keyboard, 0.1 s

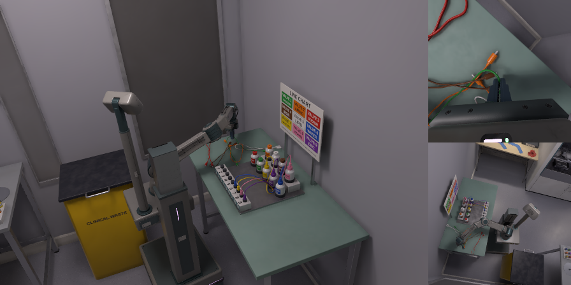R 21 1250 2069, -1 100 -1, 45 1 89, 3. Base. Camera 1295, -4 53 85, 100 9 0

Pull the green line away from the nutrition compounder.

> d4 f1 w7 q3 x3
